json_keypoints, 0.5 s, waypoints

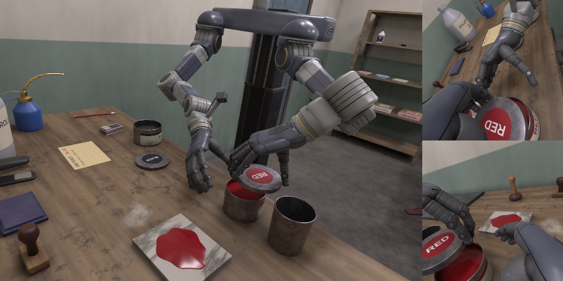R 535 328 945, -10 81 -58, 98 18 9, 96, tips 15 -18 120, 21 111 121, 4 112 122, -13 113 118, -28 110 98. L 519 413 987, 1 -4 -100, -53 85 -4, 96, tips 15 13 123, 21 -100 125, 4 -101 125, -13 -95 121, -28 -95 107. Camera 966 651 1280, -69 -60 -41, -69 71 11
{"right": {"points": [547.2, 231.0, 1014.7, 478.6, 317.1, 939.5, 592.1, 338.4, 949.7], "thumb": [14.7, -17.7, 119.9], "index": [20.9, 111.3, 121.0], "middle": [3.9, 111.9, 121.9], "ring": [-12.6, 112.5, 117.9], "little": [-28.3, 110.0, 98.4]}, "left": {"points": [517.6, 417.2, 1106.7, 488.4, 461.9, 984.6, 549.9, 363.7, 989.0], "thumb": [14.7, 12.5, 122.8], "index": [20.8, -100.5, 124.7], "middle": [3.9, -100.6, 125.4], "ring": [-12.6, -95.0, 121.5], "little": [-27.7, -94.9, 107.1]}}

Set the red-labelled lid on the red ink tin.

{"right": {"points": [552.4, 206.2, 1013.9, 483.6, 292.2, 938.7, 597.2, 313.6, 948.9], "thumb": [14.8, -18.0, 119.9], "index": [20.9, 111.5, 120.9], "middle": [3.9, 112.1, 121.9], "ring": [-12.6, 113.2, 117.7], "little": [-28.5, 109.6, 98.6]}, "left": {"points": [520.2, 390.9, 1080.2, 496.5, 432.9, 958.7, 551.3, 345.0, 961.8], "thumb": [14.6, 5.4, 124.9], "index": [20.4, -96.0, 125.6], "middle": [3.9, -99.8, 125.5], "ring": [-12.4, -94.2, 121.6], "little": [-27.7, -94.9, 107.2]}}
